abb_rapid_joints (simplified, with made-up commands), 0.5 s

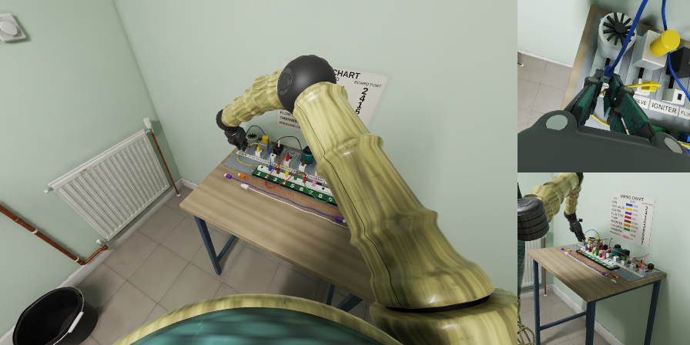R joints 111 -14 27 61 -62 -46 88, 979 112 62, 44 -20 -88, -43 -90 -1, 12. Torso joints 681. Base. Camera 132 3 684, 72 2 -69, 3 -100 0
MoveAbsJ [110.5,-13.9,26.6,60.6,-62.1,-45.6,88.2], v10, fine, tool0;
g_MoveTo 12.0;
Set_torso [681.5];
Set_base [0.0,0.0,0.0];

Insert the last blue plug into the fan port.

MoveAbsJ [109.8,-14.2,26.2,60.0,-62.2,-45.3,88.3], v10, fine, tool0;
g_MoveTo 7.6;
